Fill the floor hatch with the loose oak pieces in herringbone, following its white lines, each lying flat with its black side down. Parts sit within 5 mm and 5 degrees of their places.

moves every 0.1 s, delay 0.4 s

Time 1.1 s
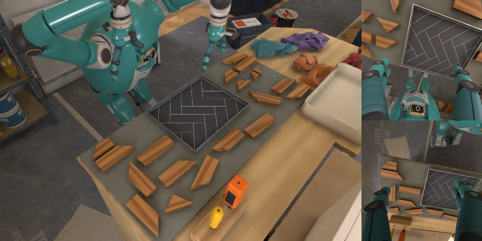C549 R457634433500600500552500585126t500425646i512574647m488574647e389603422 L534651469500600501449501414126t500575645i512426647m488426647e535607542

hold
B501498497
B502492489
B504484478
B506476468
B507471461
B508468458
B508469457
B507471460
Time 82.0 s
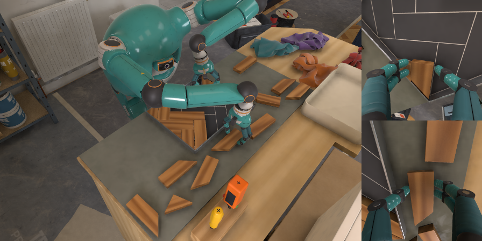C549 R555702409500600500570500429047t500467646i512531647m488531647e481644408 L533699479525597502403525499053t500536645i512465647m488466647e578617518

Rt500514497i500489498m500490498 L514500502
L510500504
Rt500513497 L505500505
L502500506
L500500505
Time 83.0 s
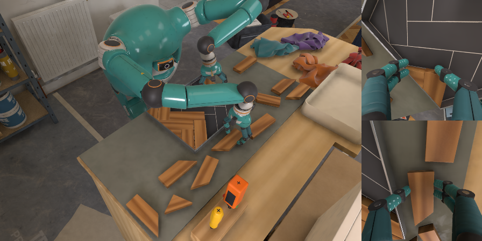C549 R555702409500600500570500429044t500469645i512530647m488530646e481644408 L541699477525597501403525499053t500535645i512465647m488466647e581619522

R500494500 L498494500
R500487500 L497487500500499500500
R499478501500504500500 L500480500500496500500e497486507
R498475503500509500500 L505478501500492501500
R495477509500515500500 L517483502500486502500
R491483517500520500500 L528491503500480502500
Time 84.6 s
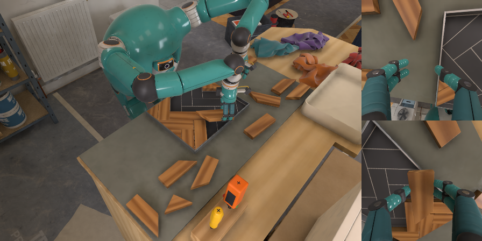C549 R545689429501600500502500400044t500469645i512530647m488530646e474635405 L568689482512598513430518431053t500536645i512465647m488466647e587618543

R486499529501530500500 L536500504497470500500
R486499529501531500500e501489504 L536500504497470500500
R484500529500531500500e503488506 L537501505496470500500
R484500530500531500500e504488507 L538500505496470499500
R484501532501531500500 L538500506497470499500
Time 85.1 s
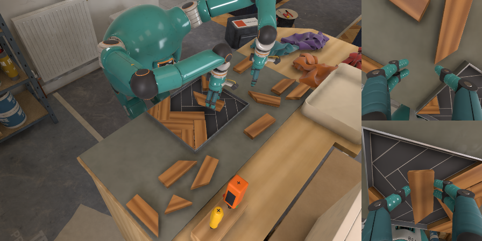C549 R536689445500600499447499415044t500469645i512530647m488530646e474631406 L588689484502599511478512403053t500535645i512465647m488466647e589620552

R484502532501530500500 L539501505497471498500
R484505531500528500500 L539503505498472498500
R485509528500526501500 L536506504498475498500
R490510521501520500500 L527508503498481498500
R494510513501513500500 L518508502499488499500
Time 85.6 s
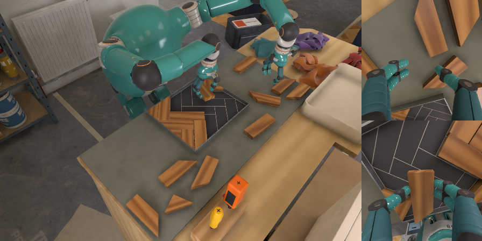C549 R528689462500600500409500458044t500469645i512530647m488530646e476625409 L608689487497600505534506406053t500536645i512465647m488466647e590623556

R497507506500506500500 L509506501499494499500
R499503502500502500500
hold
hold
hold
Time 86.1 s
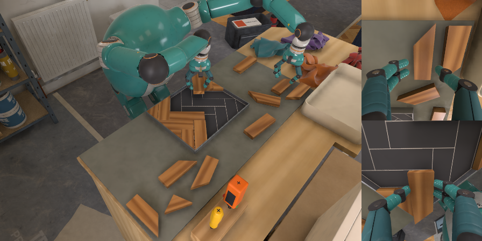C549 R521693475500600500400500498044t500469645i512530647m488530646e481623414 L625692489499600501569502428053t500535645i512465647m488466647e591626554

R499502501501500499500 L500502500
R499504503501501497500 L500505500
R499507502500501497500 L500508500
R499509501500501497500 L500511500
R500508500 L500511501
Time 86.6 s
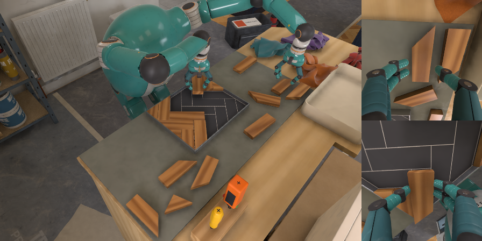C549 R521694475500600500400500500044t500469645i512530647m488530646e481623414 L625693489500600500570501429053t500536645i512465647m488466647e591626555

R500506499 L500510501501500500500
R500505500 L500509500
R500505501 L500508499
R501503502 L500507500
R501502503 L500506500
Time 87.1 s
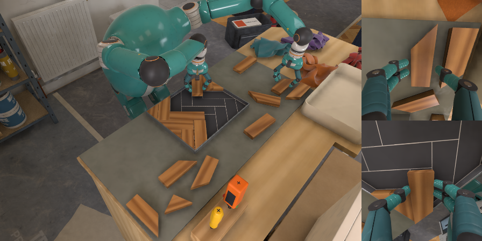C549 R521698476505600501400505501044t500469645i512530647m488530646e481625413 L625698489500600501570501429053t500536645i512465647m488466647e592628555

R501501503
R501500503
hold
hold
R500500501t500507499i500495499m500495499 Lt500495500i500505500m500505500
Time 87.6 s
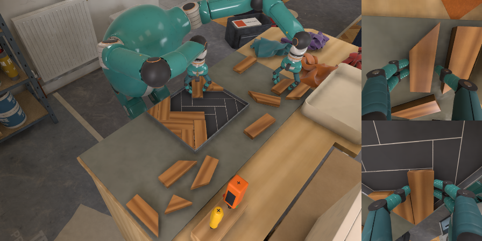C549 R521700476504600501400504501044t500469645i512530647m488530646e482626413 L625702489500600501570501429053t500536645i512465647m488466647e592630554

R500500500t500499500i500499500m500499500
Rt500499500i500502500m500502500 Lt500495500i500505500m500505500
R501500500t500498500i500503500m500503500 Lt500499500i500501500m500501500
Rt500497500i500503500m500503500 L500500500t500494499i500504499m500504499
Rt500498500 Lt500489497i500508498m500508498
R499499500t500498500i500502500 Lt500486496i500511497m500511497
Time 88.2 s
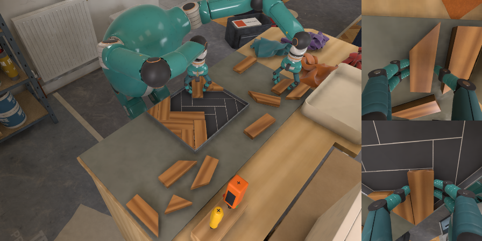C549 R521700476504600501400504501046t500468646i512531647m488531646e482626413 L625702489500600501570501429047t500533646i512468647m488469647e592630554

R499494500 L500497500
R499487499e496489501 L500492500t500486497i500511498m500511498e498494499
R498479496500501500500 L500487500
R497475491500503500500 L499483500
R495480478500506500500 L498480500500502501500
R494488465500508500500 L496478499501504501500
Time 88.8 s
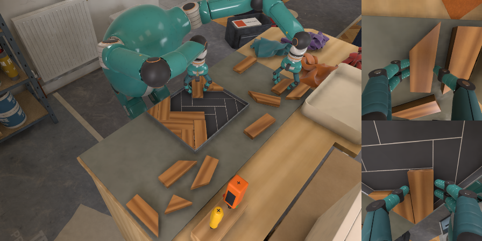C549 R521699476505600501400505501052t500465645i512534647m488534646e481626413 L625701489500600501570501429044t500531645i512470646m488470647e592630554

R492495455500510501500 L490483497501504501500
R491499450500511501500 L482489495501505501500
R491500449500512501500 L475495495502506501500
R491500448499513501500e462502485 L470497494502507502500
R491500448499513501500 L467499493503508502500
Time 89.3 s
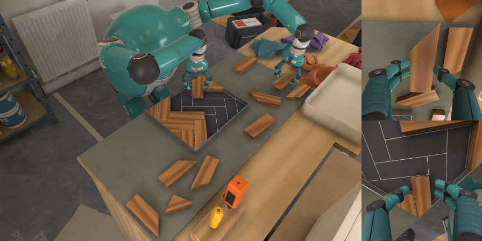C549 R519689467505600501401505509053t500465645i512535647m488534646e471621408 L625692489499600502568502427044t500531645i512470647m488470647e591626554

R492500449500513500500 L465500492503509502500
R491500448500514500500 L464500491503510502500
R491500448499514501500 L464500492503510502500e497493491
R491500449500514501500 L464500492503510502500
R491500449500514501500 L464500492503510502500
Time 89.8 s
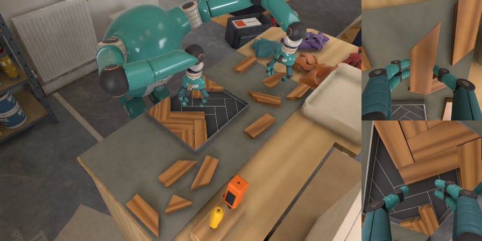C549 R514689439503600500405503532053t500465645i512535647m488534646e451623398 L611689486497600505559506419044t500531645i512470647m488470647e590623554

R492500448500515500500 L464499492503510502500
R492500448500515500500e485502499 L464499492504510502500
R491500448499514500500e489500500 L464500492504510502500
R491499449499514501500 L463500492503510501500
R492500449500514501500 L464500492503510501500
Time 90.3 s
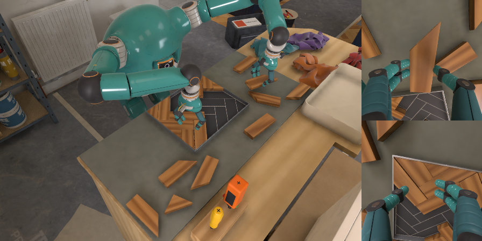C549 R510689411502600500417502555053t500465645i512535647m488534646e436627395 L591689481495599512542512410044t500531645i512470647m488470647e589620549

R492500449500513500500 L464500492503510501500
R491501448500513500500 L464500492503510501500e491494477
R491500448500513500500 L464500492503509501500e489493476
R492500449500512500500 L465501492503508501500
R492501450499512500500 L466502493503508501500
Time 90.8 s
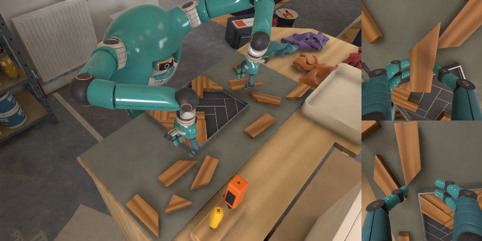C549 R505689382501600500435501576053t500465645i512535647m488534646e431628394 L571689477496598519524519405044t500531645i512470647m488470647e587619539

R493503453499511501500 L471504494502507500500
R494506458500509501500 L477506495502505500500
R496509469500506500500 L485507496501503501500
R497509481499504500500 L491506497501502501500
R499505491 L495503499
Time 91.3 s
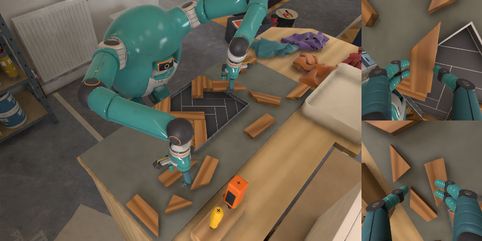C549 R500689354500600500455500589053t500465645i512535647m488534646e437632393 L552689473499597525507525403044t500531645i512470647m488470647e581616526

R500502497499501500500 L498501500
hold
L500500500
hold
hold
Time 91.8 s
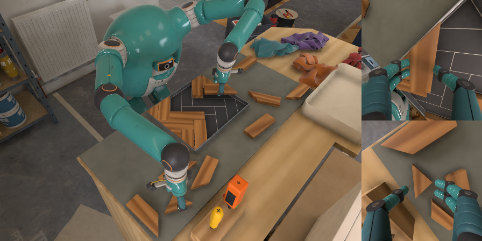C549 R498693339499600501464499593053t500464645i512535647m488534646e447637394 L544692471500596527502527404044t500531645i512470647m488470647e579617519

R500502500t500501500i500499500m500499500 L500505499
R501504500t500506499i500496500m500496500 L500510499
R501508501t500502500i500499500m500499500 L501511500
R501511501t500506499i500495499m500495499 L501508500
R500511500t500500501i500498500m500499500 L500506500
R500510500t500504500i500496500m500497500 L499505500
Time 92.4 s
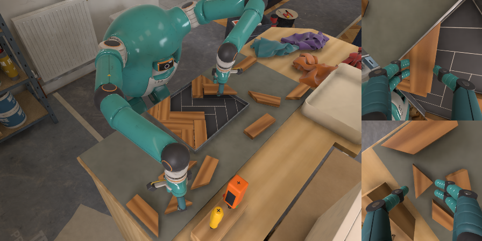C549 R498693339500600500465500594053t500465645i512535647m488534646e447637394 L544693471500596527502527404044t500531645i512470647m488470647e579618519

R500509500t500499501i500500501m500500501 L499504501
R500508500t500499500 L500504502
R500507500i500501500 L499502503
R500505500 L499501504
R500503500 L499500502
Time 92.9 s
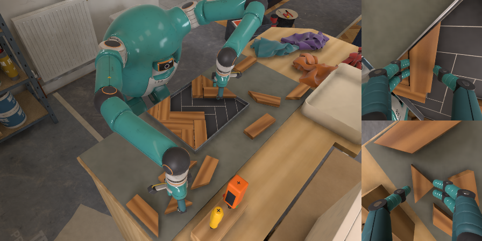C549 R498698340499600500465500594044t500469645i512530646m488530646e446639393 L544698471500596527502527404044t500531645i512470647m488470647e579620518

hold
hold
hold
Rt500505500i500495500m500495500 Lt500493499i500505499m500506499
Lt500499500i500501500m500501500
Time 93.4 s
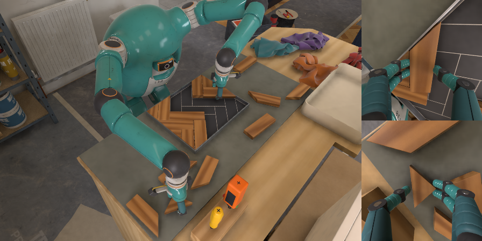C549 R498702340500600500465500594045t500468646i512531647m488530647e446641393 L544699472500596527501527404044t500531645i512470647m488470647e580620518

Rt500505500i500495500m500495500 Lt500501500i500498500m500498500
Rt500501500i500499500m500494500 Lt500502500i500497500m500497500
Rt500505499i500497499m500496499 Lt500503500i500497500m500497500
Rt500510497i500493498m500493498
Rt500512496i500491497m500493497
Rt500509497i500493498m500494498
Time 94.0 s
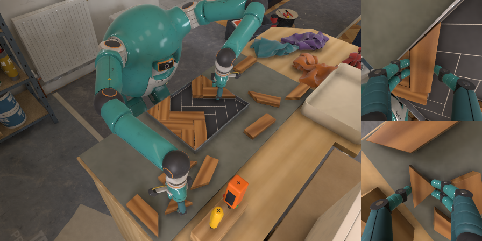C549 R498702340500600500465500594038t500472646i512527647m488527647e446641393 L544699472500596527502527404048t500533646i512468647m488468647e580621518

Rt500510498i500493499m500493499 L500500502
Rm500493499 L500500504
Ri500492498m500492498 L500499505
Rt500510497 L500499505
Ri500491498
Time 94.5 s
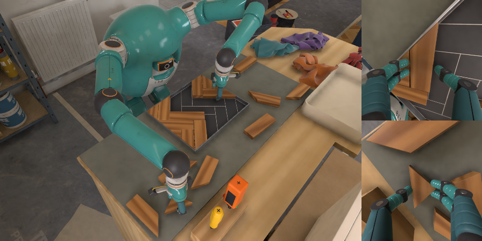C549 R498702340500600500465500594035t500473645i512526646m488526646e446641393 L544699472500596527502527404052t500535646i512466647m488466647e580620518

Rt500511497 L500500501
hold
Rm500491498
Ri500491498 Lt500499499
R500496500t500512497 L500499500
R500490501i500490498 L500497500t500498499
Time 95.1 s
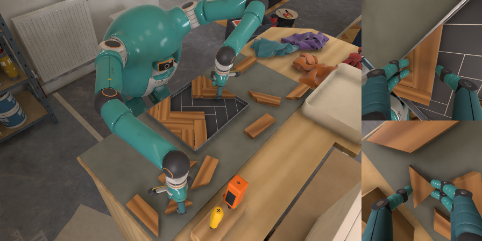C549 R498702340500600500465500594035t500474645i512526646m488525647e446641393 L544699474500596527502527404053t500536646i512466647m488466647e580620520

R500482501500497500500t500512496m500490497 L500494499
R500476501500493500500t500513496 L500491498t500498500
R504475506500487500500 L501488497
R509481515501481501500 L503485496t500500501e497491502
R514488523501476502500 L506485496499499500500
R518495529501472501500 L510488497499497500500
R520499532502469501500e501494502 L514491499499497500500
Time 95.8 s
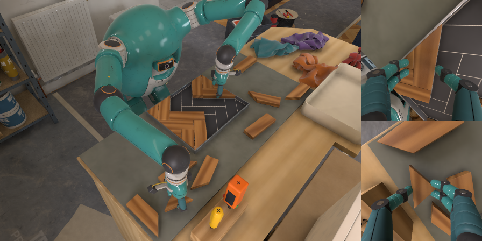C549 R498695340500600500460500592035t500474645i512526647m488525647e446638393 L544696474500596527502527404052t500535645i512466647m488466647e580619520

R520500532502468502500 L518494500499497500500
R519500531501469502500 L522497501499496500500
R518500530501469501500 L526500502498495500500
R518499529501469502500 L528500502498494499500
R518500529500469502500 L528500502498494499500
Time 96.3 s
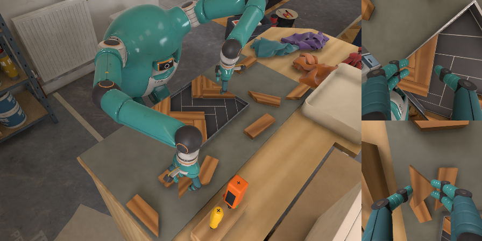C549 R506689352497600501423497564035t500474645i512526647m488525647e446633394 L548690472499597526505526404052t500535646i512466647m488466647e580616523

R518500528500469502500 L528501502498494499500
R517500527500469502500 L529501502498493500500
R517500527500469502500 L529500502498493500500
R516500528500469502500 L529500502497493499500e503499512
R516500528500469501500 L529500502497493499500e503500511
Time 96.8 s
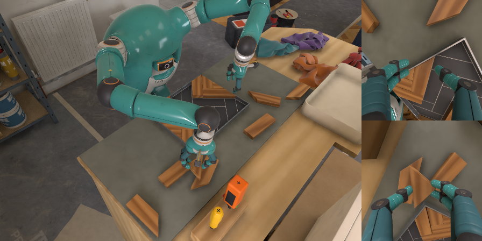C549 R516689369493600500401493509035t500474645i512526647m488525647e450632395 L562689473497597523514523404052t500535646i512466647m488466647e584618530

R516500527500469501500 L529499502498494499500
R516500526499469502500e512494506 L529500502498494499500
R516500526498469502500e513495506 L529500502498493499500
R516499527499469501500e511498505 L528500502497493499500
R516500527499470501500 L528500502498492498500
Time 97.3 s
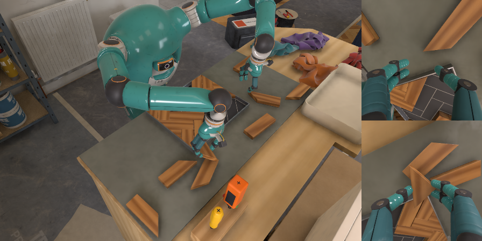C549 R525689384491599495413490452035t500474645i512526647m488525647e456632397 L577689474495598518527518405052t500535646i512466647m488466647e586619537

R516499527498469500500 L529499502498492498500
R516501527498469500500 L529501502498493499500
R516500526498469501500 L529501502497493499500
R516500526499469501500 L528500502497493498500
R516500527499469500500 L528499502498493498500
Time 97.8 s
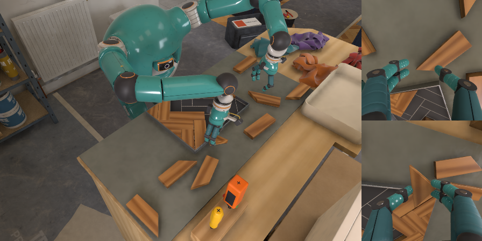C549 R534689398494599488454486412035t500474645i512526647m488525647e463630400 L593689475495599513539514409052t500535646i512466647m488466647e588621541

R515500527498469499500 L529500502498493499500
R516500527498469499500 L529500502498494499500
R517500528498469499500e513498508 L528500502498494498500
R516500529499469499500e512497508 L528500502498493498500
R516500529499469499500 L528500502498493498500
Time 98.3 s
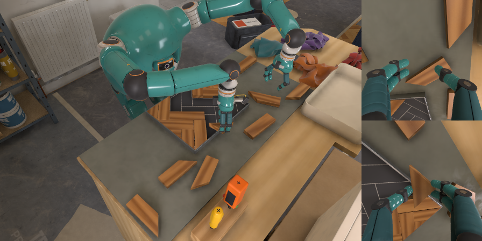C549 R543689413502599483511483402035t500474645i512526647m488525646e469631403 L609689476496600508552509415052t500535646i512466647m488466647e589624543

R518500529499469499500 L528500502499494498500
R518500529499469499500 L528501501499495498500
R519500530499469498500 L527503502498495499500
R519500531499469498500 L524504501498495499500
R519503531499470498500 L520505501499496498500
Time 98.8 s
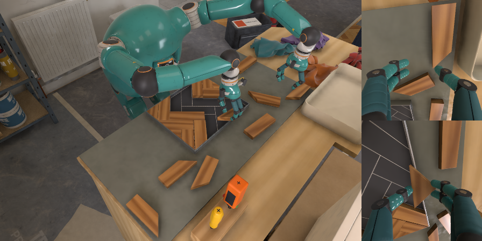C549 R552689428514598485563479425035t500474645i512526647m488525646e476630407 L625689477497600504562505422052t500535646i512466647m488466647e590627540

R518506530500471498500 L516506500500497498500
R515508525500476499500 L512505500500497499500
R510509517500484499500 L508505500
R506507509500491499500 L505504501499499499500
R502503503500496499500 L502502500
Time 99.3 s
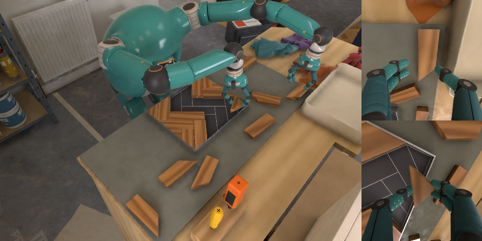C549 R561689444523597493592476468035t500474645i512526647m488525646e484633412 L637690478498600502569502427052t500535646i512466647m488466647e590632534

L501500500500500500500
R500500500
hold
hold
hold
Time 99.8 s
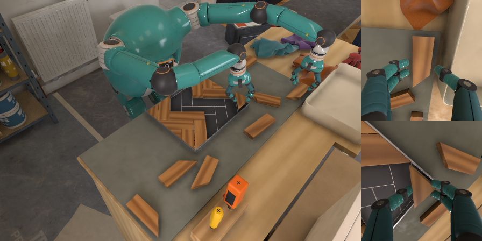C549 R567693454526597501597474499035t500474645i512526647m488525646e488637416 L642693478500600501571500430052t500535646i512466647m488466647e590634532

R500505499 L499502500
R500510499500499501500 L499505500
R500511499 L499509501
R500508500500500500500 L500511501
R500507500 L500511500
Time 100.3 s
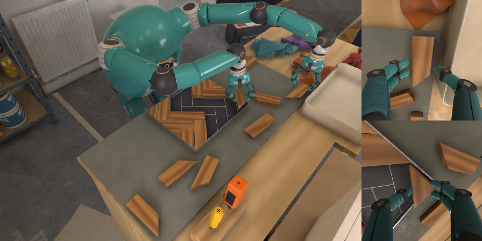C549 R567693454526596501596474499035t500474645i512526647m488525646e488637415 L642693478500600501571501430052t500535646i512466647m488466647e590634531

R500506500 L499509500
R501504501 L499508500
R502503501 L500508500
R503502501 L500508500
R503502501 L501506500
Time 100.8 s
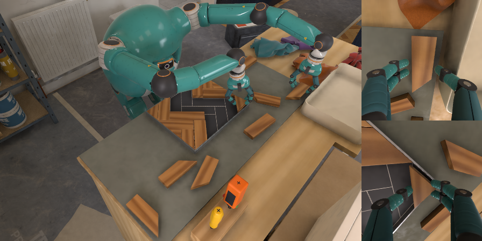C549 R567698453526597501597474500035t500474645i512526647m488525646e488640415 L642698478500600501571501430052t500535646i512466647m488466647e590636532

R502501501 L501503500
hold
Lt500501499
hold
hold
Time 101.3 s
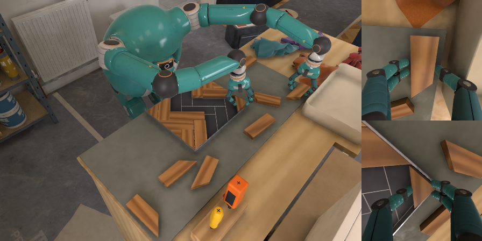C549 R568700454526597501597474500035t500474645i512526647m488525646e489641416 L642702479500600501571501430052t500535646i512466647m488466647e591638533

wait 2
Rt500510497i500492498m500493498 Lt500497501i500504500m500505500
Rt500503499i500497499m500498499 Lt500496501i500505500
Rt500499500i500501500m500501500 Lt500495501i500505500m500505500
Rt500498500i500502500m500502500 Lt500501500i500505500m500506500
Rt500497500i500503500m500503500 Lt500497499i500502499m500503499
Ri500503500 Lt500491498i500505499m500506499
Rm500502500 Lt500485497i500508498m500508498
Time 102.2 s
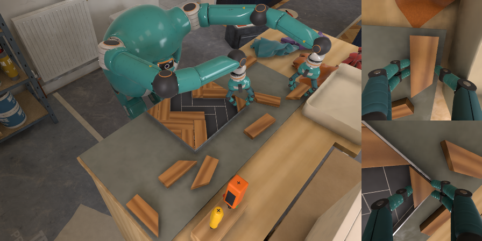C549 R569700454526597501597474500036t500473645i512526647m488526646e489641416 L642702478500600501571501430047t500534646i512469647m488469647e591638532

Rt500499500i500501500 Lt500484496i500509498m500510497
R501500500 Li500511497m500511497
R503499500
R505499500 Li500511498
R505499500
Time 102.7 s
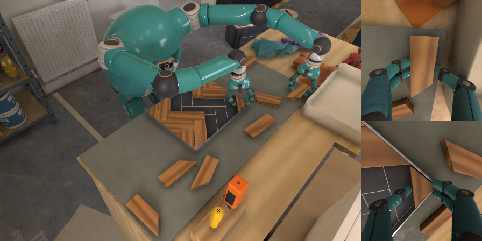C549 R569700454526597501597474500043t500470645i512530647m488529647e489641416 L642702478500600501571501430045t500532646i512471647m488471647e591638532

R504500501 L500500500
hold
hold
hold
R499493500t500495500i500505500m500505500 L500495500
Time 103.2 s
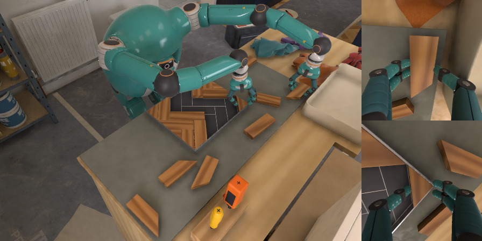C549 R570699454526597501597474500044t500469645i512530647m488529647e490641417 L642702478500600501571501430044t500532645i512471647m488471647e591638532

R496486499t500494500 L500488500
R490479495500501501500i500504500 L499479500499498500500e498487501
R484477490500503502500t500499500 L497474499499497499500
R478482479500506502500 L490476497499496499500
R472492469500508503500 L481484495500495499500
R469497462500509503500 L470490491499493498500
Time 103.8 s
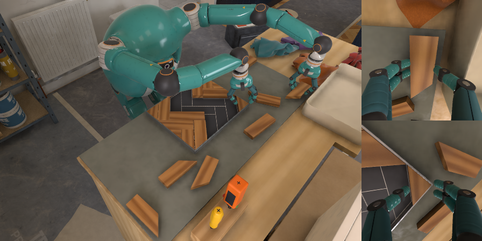C549 R570696454526597501597474500051t500465646i512533647m488532647e490639417 L642699478500600501571501430044t500532645i512471647m488471647e591637532

R466500460501511503500 L461496488498491498500
R465500459501511504500e465495479 L455499486498489498500
R465500458501512504500 L453500486498488498500
R465500458501512504500 L453500486498488498500e495485505
R465500458501512505500 L454499486498487497500
